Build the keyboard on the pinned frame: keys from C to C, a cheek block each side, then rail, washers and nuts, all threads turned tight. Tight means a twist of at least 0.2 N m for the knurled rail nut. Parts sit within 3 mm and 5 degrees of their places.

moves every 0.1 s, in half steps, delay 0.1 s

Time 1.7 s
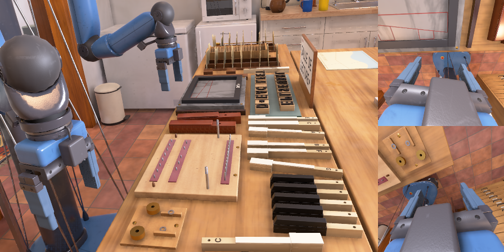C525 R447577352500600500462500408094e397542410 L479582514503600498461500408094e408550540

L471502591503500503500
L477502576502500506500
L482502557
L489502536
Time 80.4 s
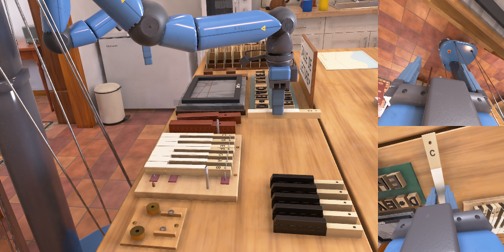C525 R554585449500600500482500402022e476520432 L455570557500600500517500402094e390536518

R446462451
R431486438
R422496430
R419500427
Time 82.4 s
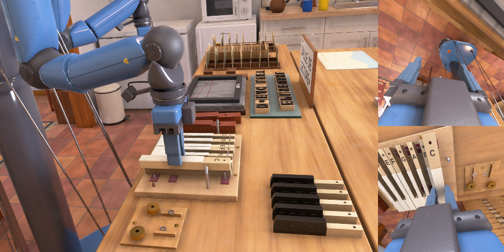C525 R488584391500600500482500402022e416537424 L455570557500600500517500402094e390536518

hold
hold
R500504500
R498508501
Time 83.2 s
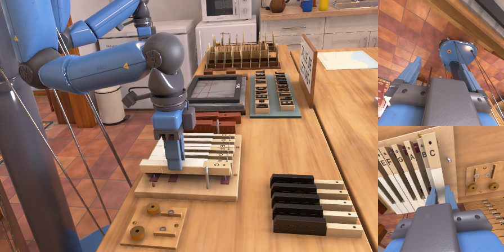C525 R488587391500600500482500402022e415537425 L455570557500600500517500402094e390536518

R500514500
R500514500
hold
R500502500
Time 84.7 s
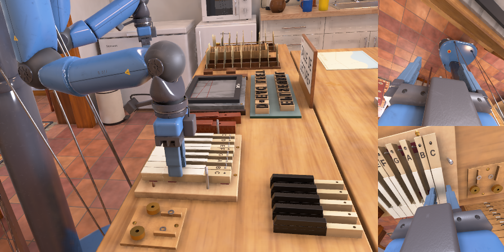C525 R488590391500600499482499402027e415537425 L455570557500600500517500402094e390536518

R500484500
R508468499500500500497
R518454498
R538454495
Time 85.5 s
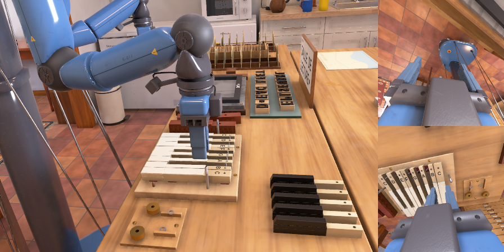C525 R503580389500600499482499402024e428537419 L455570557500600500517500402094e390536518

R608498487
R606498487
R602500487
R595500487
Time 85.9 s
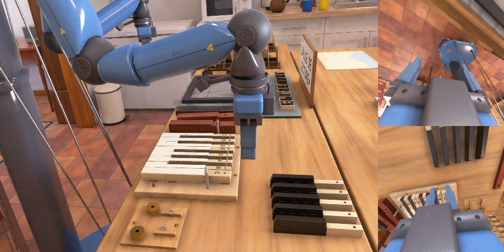C525 R527580385499600500482499402024e450533412 L455570557500600500517500402094e390536518

R584502487501500497500
R572512489
R562526490
R545530494
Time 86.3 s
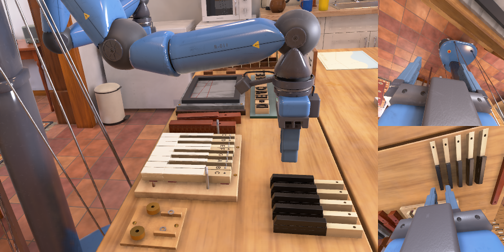C525 R545582383500600500482500402024e467525407 L455570557500600500517500402094e390536518

R523526498
R506518500
hold
hold
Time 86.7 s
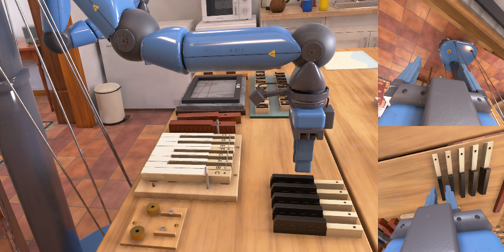C525 R550587382500600500482500402024e474521405 L455570557500600500517500402094e390536518

hold
hold
R500512500
R500522500
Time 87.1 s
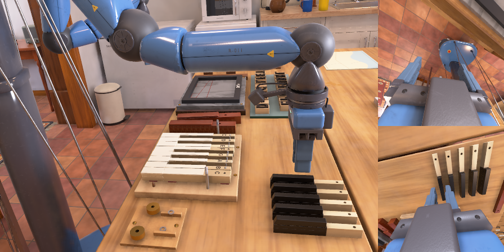C525 R549587382500600500482500402024e473521405 L455570557500600500517500402094e390536518

R498526501500498500500
R498524501
R500522500
R500516500
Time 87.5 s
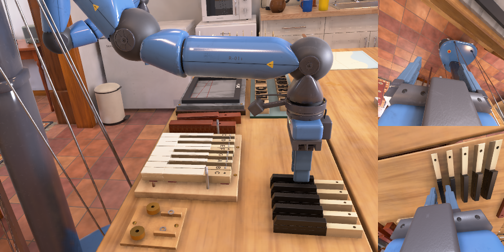C525 R549593382500600500483500402024e474521405 L455570557500600500517500402094e390536518

R500508500
hold
hold
R499500498500500500484
hold
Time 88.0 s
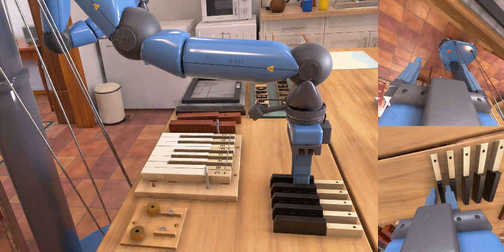C525 R549595382500600500483500402024e474520405 L455570557500600500517500402094e390536518

hold
hold
hold
hold
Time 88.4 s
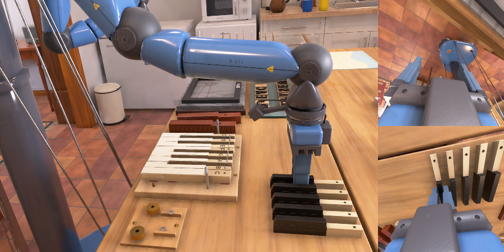C525 R549595382500600500483500402011e474520405 L455570557500600500517500402094e390536518

R501498502
R500488500
R500476500500500500497
R500456500
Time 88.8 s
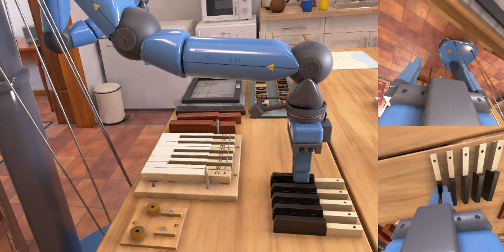C525 R549593382500600500483500402011e474520405 L455570557500600500517500402094e390536518

R497436503
R487426511
R475428524
R455450542
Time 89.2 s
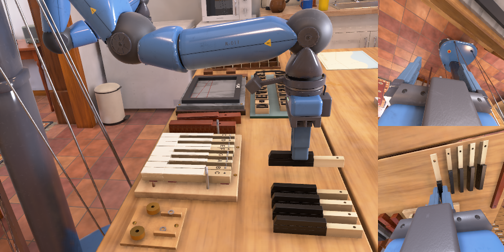C525 R548579383500600500483500402011e472522406 L455570557500600500517500402094e390536518

R436476559
R425492569
R421498575
R417502577
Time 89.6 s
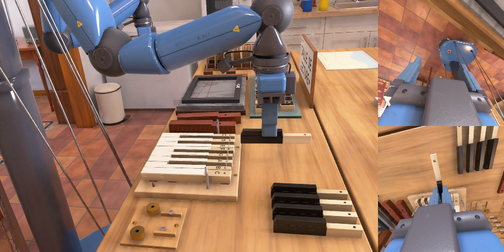C525 R534574397501600500483500402011e459530413 L455570557500600500517500402094e390536518

R417502577
R419502576
R421502575
R424504572
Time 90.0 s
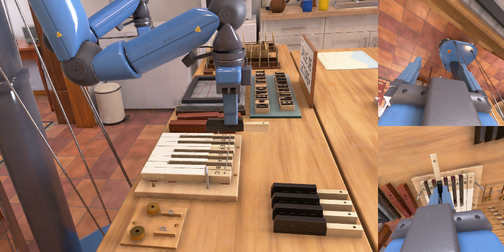C525 R517574414501600500483500402011e442536419 L455570557500600500517500402094e390536518

R430508566
R444526552
R462542537
R481542519
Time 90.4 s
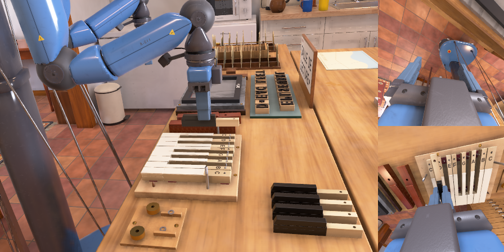C525 R503578427500600500483500402011e427537421 L455570557500600500517500402094e390536518

R494530506
R498514501
hold
hold
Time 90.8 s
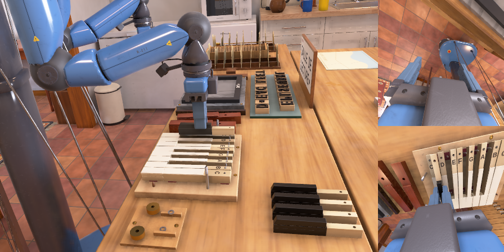C525 R502583428500600500483500402011e423537421 L455570557500600500517500402094e390536518

R500504500500502500500
R500510500
R500512500
R500512500
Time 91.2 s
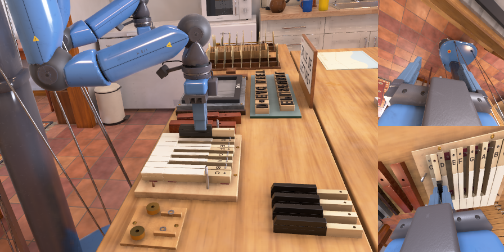C525 R502584428500600500482500402010e423537421 L455570557500600500517500402094e390536518

R500516500
R500518500
R500518500
R500518500
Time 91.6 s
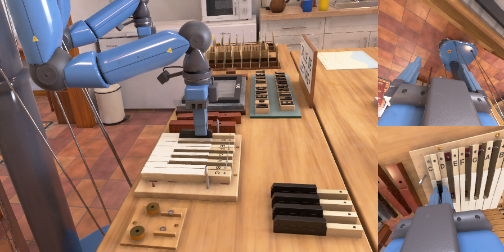C525 R502588428500600500482500402010e423537421 L455570557500600500517500402094e390536518

hold
R500502500
hold
hold
R500500500500500500505
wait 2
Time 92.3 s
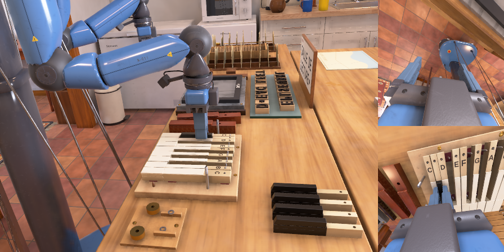C525 R502590428500600500482500402010e423537421 L455570557500600500517500402094e390536518

hold
hold
hold
R500494500
R500484500
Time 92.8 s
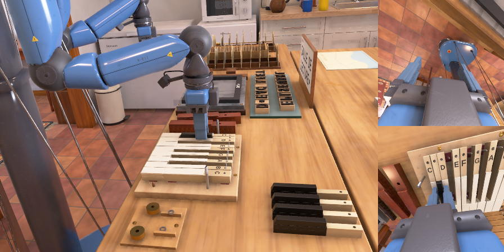C525 R502590428500600500482500402015e423537421 L455570557500600500517500402094e390536518

R503470497
R510456488
R524456472500500500509
R539470456
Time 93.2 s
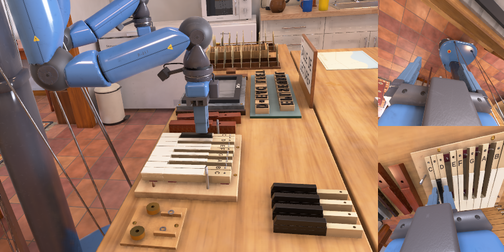C525 R503584427500600500482500402015e424537421 L455570557500600500517500402094e390536518

R553484441
R562496429
R568500422
R570500422
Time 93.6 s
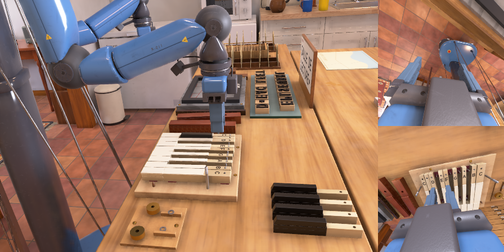C525 R514580415500600500482500402024e435537420 L455570557500600500517500402094e390536518

R570498422
R569498420
R568498422
R565498426
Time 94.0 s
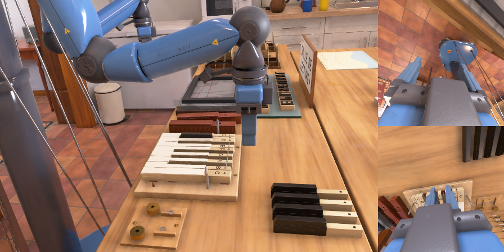C525 R529580397500600501482500402024e452533414 L455570557500600500517500402094e390536518

R560502431
R554504438
R547512447
R539524456
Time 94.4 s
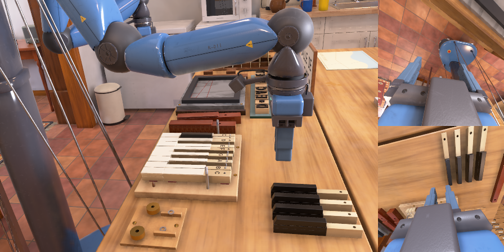C525 R542580381500600500482500402024e466525407 L455570557500600500517500402094e390536518

R527530469
R514526484
R505518496
hold
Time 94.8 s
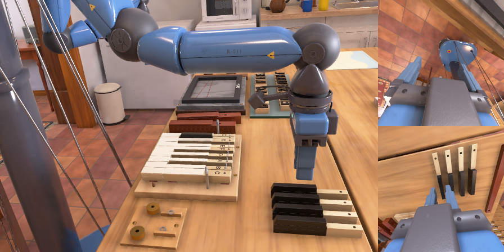C525 R548586374500600500482500402024e474520402 L455570557500600500517500402094e390536518

hold
hold
hold
R498510501
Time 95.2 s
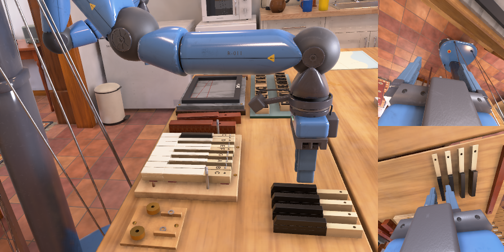C525 R548587374500600500482500402024e474520402 L455570557500600500517500402094e390536518

R498520501
R498526501
R500524500500498500500
R500520500
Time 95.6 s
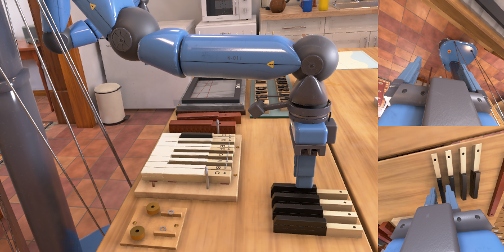C525 R548591374500600500482500402024e474520402 L455570557500600500517500402094e390536518

R500516500
R500510500
hold
hold
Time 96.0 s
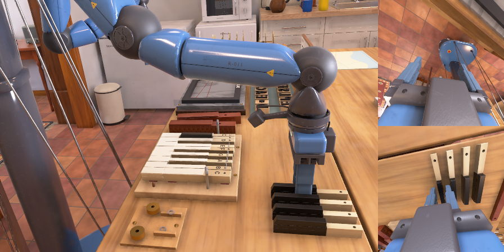C525 R548595374500600500483500402024e475519402 L455570557500600500517500402094e390536518

R500498500500500500483
hold
hold
hold
hold
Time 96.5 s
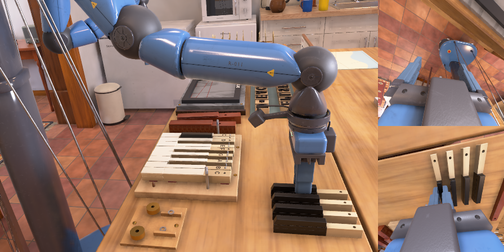C525 R548594374500600500483500402011e475519402 L455570557500600500517500402094e390536518

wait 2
R500490500
R500476500
R498456501
R497438503
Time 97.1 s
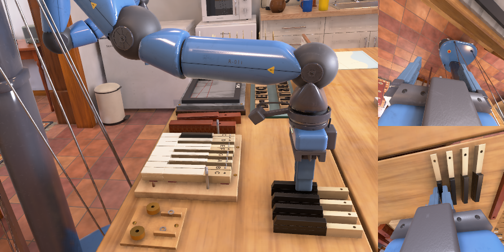C525 R548592374500600500483500402010e474519402 L455570557500600500517500402094e390536518

R488426513
R475426524
R454450542
R436476559
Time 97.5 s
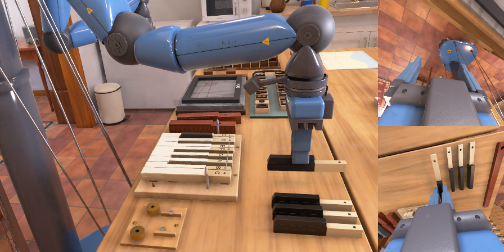C525 R545577377500600500483500401010e470523404 L455570557500600500517500402094e390536518

R426494571
R421498575
R420502578
R420502578
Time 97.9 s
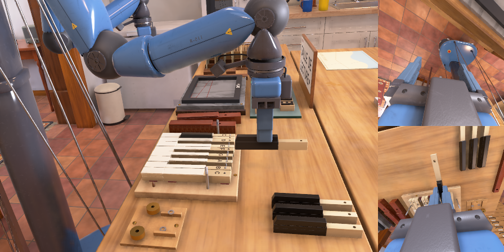C525 R531574392500600500483500401010e455531412 L455570557500600500517500402094e390536518

R419502576
R419502576
R424504572
R430508566
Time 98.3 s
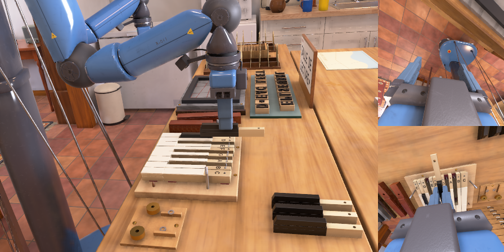C525 R513574409500600500483500402010e437536419 L455570557500600500517500402094e390536518

R446526551
R464542536
R481540518
R492530507
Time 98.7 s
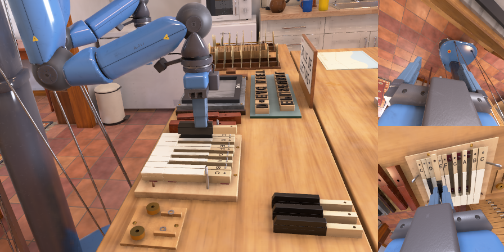C525 R502579420500600500483500402010e424537421 L455570557500600500517500402094e390536518

R498516501500502500500
R500504500
hold
hold
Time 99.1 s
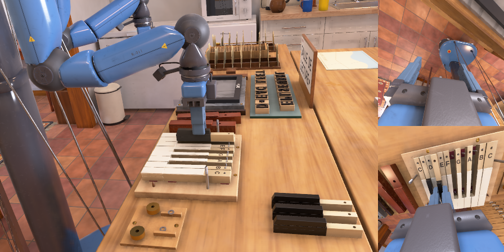C525 R501583421500600500482500402010e422537421 L455570557500600500517500402094e390536518

R500504500
R501508502
R500510500
R500512500
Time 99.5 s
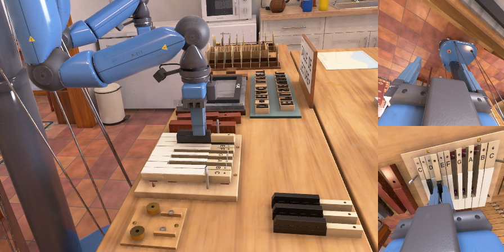C525 R501584421500600500482500402010e422537421 L455570557500600500517500402094e390536518

R500516500
R500518500
R498518501
R500516500
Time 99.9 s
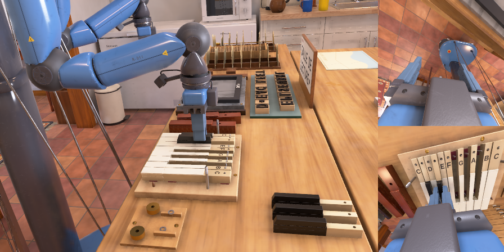C525 R501588421500600500482500402010e421537421 L455570557500600500517500402094e390536518

R500510500
hold
hold
R500500500502500499505
hold
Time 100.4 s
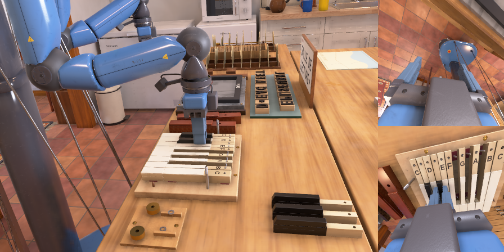C525 R501590421500600500482500402010e421537421 L455570557500600500517500402094e390536518

hold
hold
hold
hold
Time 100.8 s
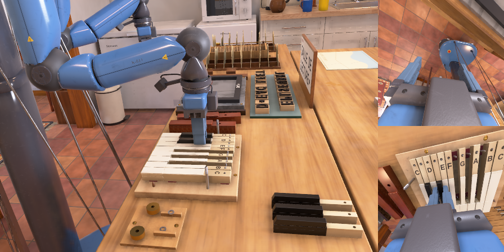C525 R501590421500600501482501402016e421537421 L455570557500600500517500402094e390536518

R500498500
R500490500
R499478498500500500509
R507462491
R517452481
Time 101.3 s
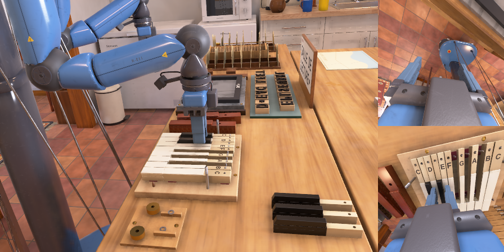C525 R501588421500600501482501402024e421537421 L455570557500600500517500402094e390536518

R531462463
R547480447
R557492435
R565498426
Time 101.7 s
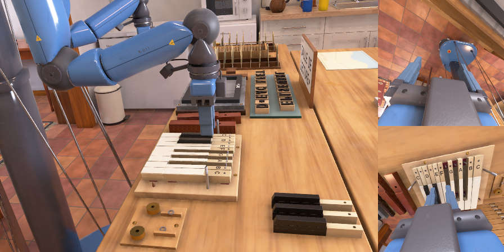C525 R507580413500600501482501402024e429537420 L455570557500600500517500402094e390536518

R570500422
R569498420497500499500
R569498420
R569498420
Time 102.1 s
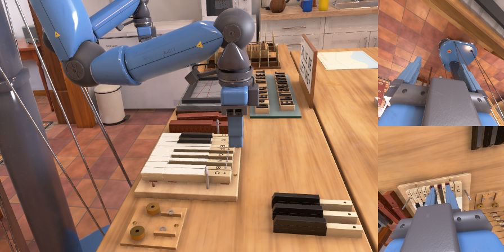C525 R522580396500600501482501402024e445535415 L455570557500600500517500402094e390536518

R566498423
R563500428
R557504435
R551508441
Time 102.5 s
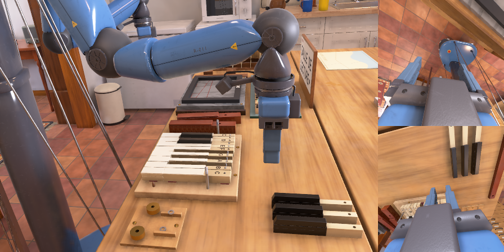C525 R536580379500600500482500402024e461528407 L455570557500600500517500402094e390536518

R544518452
R535528462
R520528478
R507522491
